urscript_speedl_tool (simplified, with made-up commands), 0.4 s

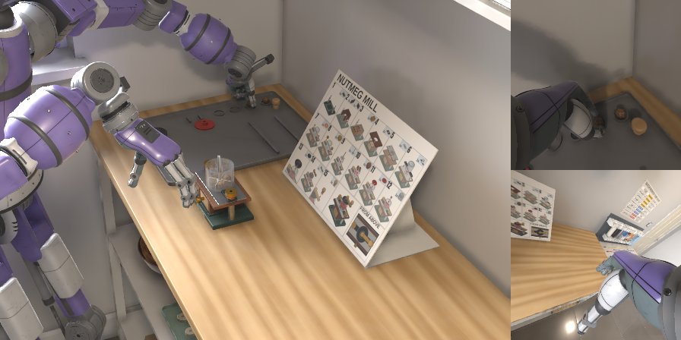R -170 805 1207, 0 100 0, 93 0 -36, 96, tips 15 -12 123, 21 106 124, 4 106 125, -13 107 122. L -19 1095 2101, 28 95 13, 43 0 -90, 12, tips 15 -28 124, 15 -67 125, 6 -43 74, -10 -40 66. Base. Camera 1120, 0 54 84, 100 0 0

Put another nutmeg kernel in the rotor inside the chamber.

right: speedl(in_tool([0.000, 0.000, 0.000, 0.00, 0.00, 0.00]), a=5)
right: rq_move(0)
right: set_thumb([0.000, 0.000, 0.000])
right: set_index([0.000, 0.000, 0.000])
right: set_middle([0.000, 0.000, 0.000])
right: set_ring([0.000, 0.000, 0.000])
left: speedl(in_tool([-0.003, 0.000, 0.010, 0.00, 0.00, 0.00]), a=5)
left: rq_move(255)
left: set_thumb([0.000, -0.007, -0.004])
left: set_index([0.001, 0.007, -0.003])
left: set_middle([0.000, 0.000, -0.008])
left: set_ring([0.000, 0.000, -0.008])
set_base([0.000, 0.000, 0.000])
